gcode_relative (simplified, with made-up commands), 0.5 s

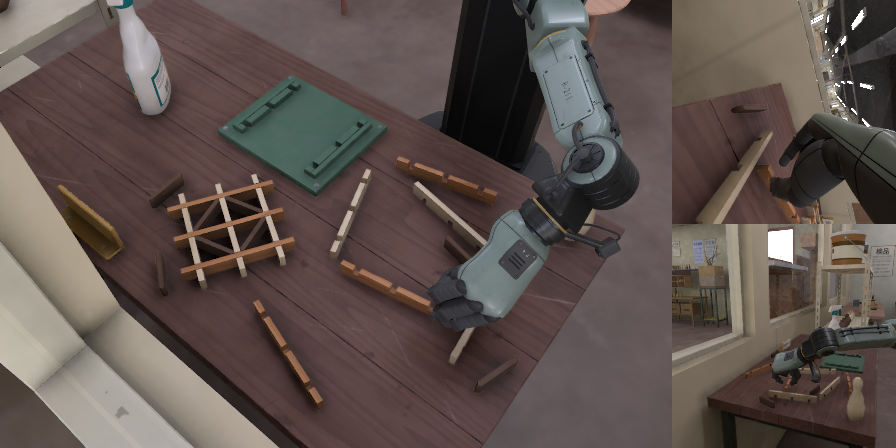R 737 204 48, 9 -56 -83, 100 5 7, 10, tips 20 35 149, 21 77 150, 8 53 89, -14 49 79. Base. Camera 1151 296 777, -50 -33 -80, -52 85 -2

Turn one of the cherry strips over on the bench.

G91 G1 X0.4 Y-0.4 Z-26.3 A0.0 B0.0 C0.0 S10.3
